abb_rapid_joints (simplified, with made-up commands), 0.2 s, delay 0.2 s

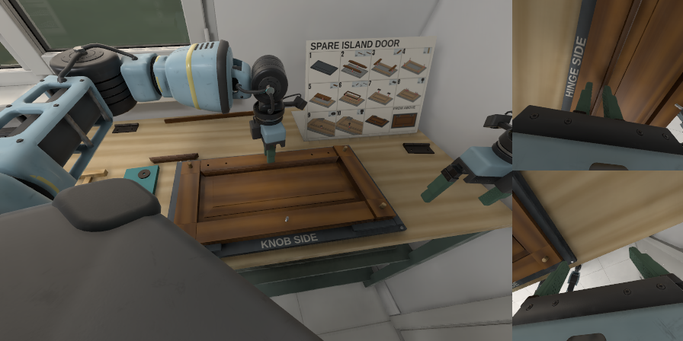R joints 123 27 -89 72 92 -93 15, 620 -178 99, 0 0 -100, 51 -86 0, 110. L joints 123 47 -94 101 -89 85 12, 534 232 66, 4 -4 -100, -68 -74 0, 20. Torso joints 362. Base. Head 34 49. Camera 195 44 440, 54 37 -75, 57 -82 0
T_ROB_R: MoveAbsJ [123.3,26.7,-88.9,72.1,91.6,-93.1,14.7], v10, fine, tool0;
T_ROB_R: g_MoveTo 109.6;
T_ROB_L: MoveAbsJ [123.3,46.7,-93.8,101.3,-89.1,84.7,12.0], v10, fine, tool0;
T_ROB_L: g_MoveTo 20.0;
Set_torso [361.5];
Set_base [0.0,0.0,0.0];
Set_head [34.4,48.7];

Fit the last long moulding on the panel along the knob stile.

T_ROB_R: MoveAbsJ [123.4,26.8,-88.9,72.1,91.6,-93.2,14.7], v10, fine, tool0;
T_ROB_L: MoveAbsJ [121.2,62.4,-91.3,104.1,-101.1,71.0,31.8], v400, fine, tool0;
T_ROB_L: g_MoveTo 57.0;
Set_base [-0.1,0.1,0.0];
